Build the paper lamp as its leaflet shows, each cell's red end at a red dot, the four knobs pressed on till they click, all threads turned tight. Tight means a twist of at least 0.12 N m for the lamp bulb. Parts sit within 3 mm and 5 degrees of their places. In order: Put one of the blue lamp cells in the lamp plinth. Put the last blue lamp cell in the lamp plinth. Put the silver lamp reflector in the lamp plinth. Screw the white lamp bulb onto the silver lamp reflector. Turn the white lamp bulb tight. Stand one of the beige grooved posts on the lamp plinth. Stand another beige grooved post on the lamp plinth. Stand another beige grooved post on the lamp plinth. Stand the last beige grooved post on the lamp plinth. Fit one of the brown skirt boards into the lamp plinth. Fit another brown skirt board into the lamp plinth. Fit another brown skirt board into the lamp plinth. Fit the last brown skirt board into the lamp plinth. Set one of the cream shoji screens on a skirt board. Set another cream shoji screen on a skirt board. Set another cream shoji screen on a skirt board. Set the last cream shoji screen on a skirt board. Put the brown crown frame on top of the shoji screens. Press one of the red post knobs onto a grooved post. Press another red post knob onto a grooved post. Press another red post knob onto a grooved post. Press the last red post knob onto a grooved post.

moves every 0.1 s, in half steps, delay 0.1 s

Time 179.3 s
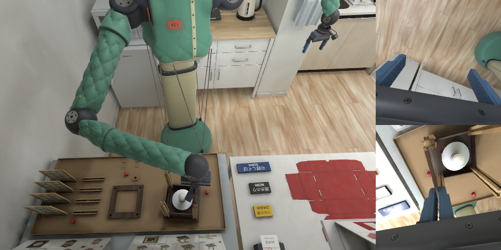C555 R505717320500600505400500509004e390664373 L699712537500600500403500476110e649547579

R497506503
R497506500
R497506497
R496504498
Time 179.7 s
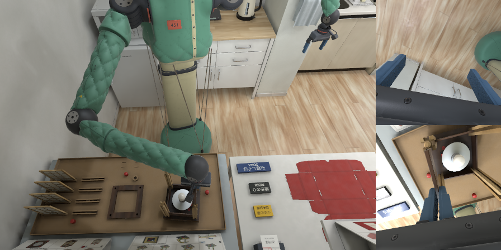C555 R505719320500600505400500508004e390665373 L699712537500600500403500476110e649547579

R496506501497500500500
R498506504494500500500
R498506507492500500500
R497504506493500501500e506498497
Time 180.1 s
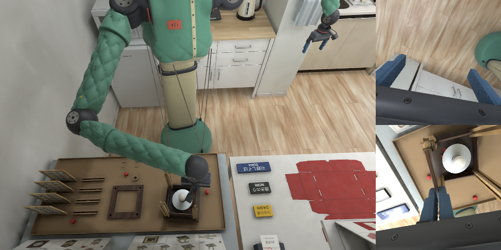C555 R505721320500600500400500508004e389665373 L699712537500600500403500477110e649547579

Re509494495
hold
hold
R499518501499500499508
